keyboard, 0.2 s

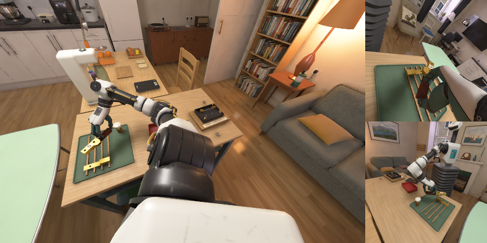R -385 541 394, -5 99 -11, -39 -12 -91, 44, tips 15 18 124, 23 77 126, 6 77 125, -10 43 56, -22 42 51. Base. Head -85 48. Camera 1430, 4 75 67, 100 -5 0

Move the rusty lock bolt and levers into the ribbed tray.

> a1 r9 s10 e5 x15
